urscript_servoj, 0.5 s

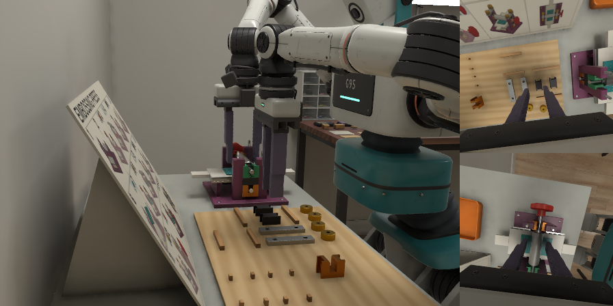R joints 140 12 -126 106 -43 63 -25, 380 -45 887, -1 0 -100, -100 -1 1, 50. L joints 111 49 -94 120 -73 92 -108, 372 182 882, 0 -1 -100, 1 -100 1, 38. Torso joints 219. Base. Camera 602 976 1122, -18 -96 -21, -98 18 2
servoj([2.4364, 0.2045, -2.2066, 1.8492, -0.7554, 1.1036, -0.4322]) # right
rq_move(156) # right
servoj([1.9301, 0.8496, -1.6478, 2.0913, -1.2680, 1.6143, -1.8903]) # left
rq_move(180) # left
set_torso([0.219])
set_base([0.000, 0.000, 0.0000])

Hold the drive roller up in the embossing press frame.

servoj([2.4295, 0.1935, -2.2285, 1.8636, -0.7626, 1.0661, -0.4292]) # right
servoj([1.9530, 0.8632, -1.6259, 2.0737, -1.2368, 1.6524, -1.9123]) # left
set_base([0.000, 0.000, -0.0001])
